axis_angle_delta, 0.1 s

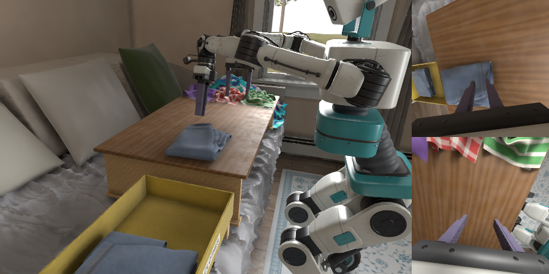R 484 -209 851, -1 26 -96, -100 -2 0, 79. L 558 76 843, 0 33 -95, 2 -95 -33, 30. Base. Camera 193 1060 1184, 30 -87 -39, -94 -33 2

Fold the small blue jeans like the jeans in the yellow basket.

right position: 0.0 0.0 0.0
left position: -0.1 -0.4 1.8; rotation: -1.00 0.02 0.00 2.9; gripper: 3.3
base: 0.0 0.0 0.0
